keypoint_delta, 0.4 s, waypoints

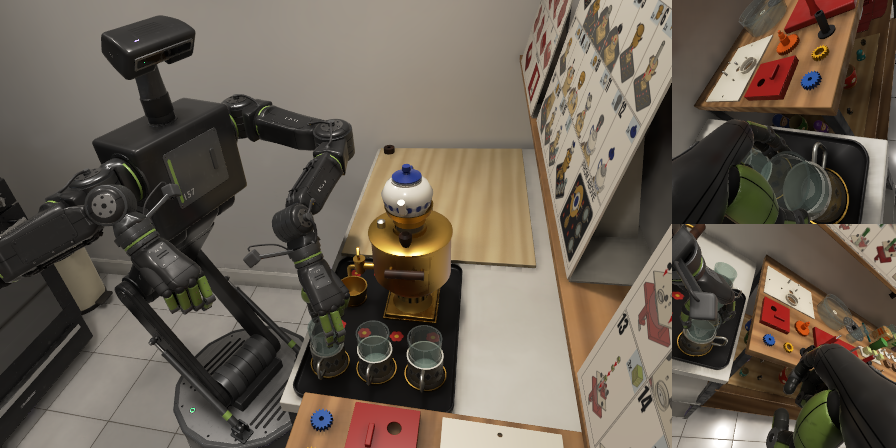R -318 571 625, 0 100 0, 83 0 -56, 8, tips 17 31 106, 18 64 108, 7 43 74, -10 41 66, -22 39 60. L -109 717 686, -2 100 1, -51 -2 86, 58, tips 15 -10 125, 24 -83 125, 7 -83 125, -10 -43 55, -22 -42 51. Base. Camera 827, -7 56 82, 99 12 0

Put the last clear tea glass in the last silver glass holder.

R500500500495500503503500498t499500501i500500500m500500500r500500500l500500500 L499505500509501488493500514t501485499i498508500m500507499r500500500l501500500
